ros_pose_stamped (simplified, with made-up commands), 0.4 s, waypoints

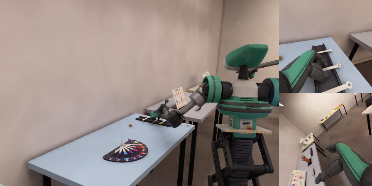R 478 -175 474, 85 40 -34, 38 -92 -12, 96, tips 15 -12 123, 21 106 124, 4 106 125, -13 107 122, -28 104 102. L 536 509 30, 53 -22 -82, -45 -89 -5, 7, tips 15 -31 125, 15 -62 126, 6 -43 74, -10 -40 66, -21 -39 59. Base. Camera -1498 676 677, 98 0 -20, 0 -100 4
right_pose: {position: {x: 0.4780, y: -0.1748, z: 0.4735}, orientation: {x: -0.809, y: -0.125, z: -0.551, w: 0.160}}
right_gripper: {position: 0.0960}
right_thumb: {thumb_x: 0.0150, thumb_y: -0.0120, thumb_z: 0.1231}
right_index: {index_x: 0.0211, index_y: 0.1056, index_z: 0.1242}
right_middle: {middle_x: 0.0040, middle_y: 0.1063, middle_z: 0.1253}
right_ring: {ring_x: -0.0125, ring_y: 0.1067, ring_z: 0.1216}
right_little: {little_x: -0.0281, little_y: 0.1044, little_z: 0.1022}
left_pose: {position: {x: 0.5361, y: 0.5089, z: 0.0301}, orientation: {x: 0.925, y: -0.230, z: 0.299, w: 0.046}}
left_gripper: {position: 0.0067}
left_thumb: {thumb_x: 0.0150, thumb_y: -0.0309, thumb_z: 0.1248}
left_index: {index_x: 0.0153, index_y: -0.0618, index_z: 0.1259}
left_middle: {middle_x: 0.0061, middle_y: -0.0434, middle_z: 0.0742}
left_ring: {ring_x: -0.0098, ring_y: -0.0400, ring_z: 0.0658}
left_little: {little_x: -0.0210, little_y: -0.0392, little_z: 0.0594}
base: {forward: 0.0000, left: 0.0000, turn_left: 0.000}

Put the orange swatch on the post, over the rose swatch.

right_pose: {position: {x: 0.4778, y: -0.1749, z: 0.4737}, orientation: {x: -0.809, y: -0.125, z: -0.552, w: 0.160}}
left_pose: {position: {x: 0.5362, y: 0.5089, z: 0.0237}, orientation: {x: 0.925, y: -0.230, z: 0.299, w: 0.045}}
left_gripper: {position: 0.0071}
left_thumb: {thumb_x: 0.0149, thumb_y: -0.0310, thumb_z: 0.1248}
left_index: {index_x: 0.0152, index_y: -0.0617, index_z: 0.1259}
left_middle: {middle_x: 0.0058, middle_y: -0.0432, middle_z: 0.0743}
left_ring: {ring_x: -0.0099, ring_y: -0.0399, ring_z: 0.0657}
left_little: {little_x: -0.0214, little_y: -0.0392, little_z: 0.0589}
